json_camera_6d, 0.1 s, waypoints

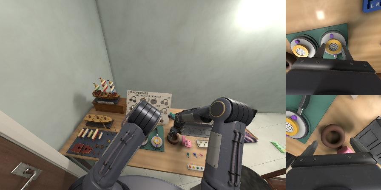R 258 322 776, 0 78 63, 79 -39 47, 110. L -5 346 766, 0 78 63, -92 -24 30, 54. Base. Camera 808, 0 -78 -63
{"right": {"position": [0.258, 0.322, 0.776], "rotation": [-0.612, -0.497, 0.615, 0.791, -0.387, 0.474], "gripper": 0.110}, "left": {"position": [-0.005, 0.346, 0.766], "rotation": [-0.383, 0.581, -0.718, -0.924, -0.238, 0.300], "gripper": 0.054}, "base": [0.000, 0.000, 0.000]}

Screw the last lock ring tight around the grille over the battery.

{"right": {"position": [0.258, 0.322, 0.775], "rotation": [-0.608, -0.499, 0.617, 0.794, -0.388, 0.469], "gripper": 0.110}, "left": {"position": [-0.006, 0.347, 0.767], "rotation": [-0.596, 0.504, -0.625, -0.803, -0.373, 0.465], "gripper": 0.050}, "base": [0.000, 0.000, 0.000]}
